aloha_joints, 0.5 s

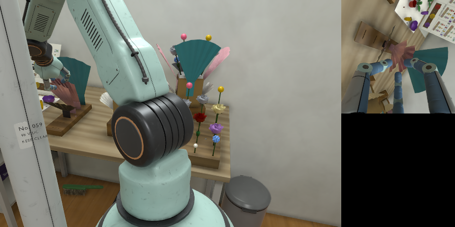R joints -13 30 97 -63 27 107, 635 50 181, 57 -27 -78, 56 -57 60, 30, tips 0 -23 146, 20 12 147, -20 12 147. Torso joints 273. Base. Camera -376 212 570, 71 -51 -47, -55 -83 7
[-0.227, 0.519, 1.686, -1.107, 0.480, 1.872, 0.21, 0.000, -0.023, 0.146, 0.020, 0.012, 0.147, -0.020, 0.012, 0.147, 0.273, 0.000, 0.000, 0.000]

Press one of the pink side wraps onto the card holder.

[-0.188, 0.674, 1.568, -1.188, 0.443, 1.935, 0.21, 0.000, -0.023, 0.147, 0.020, 0.012, 0.147, -0.020, 0.012, 0.147, 0.273, 0.000, 0.000, 0.000]
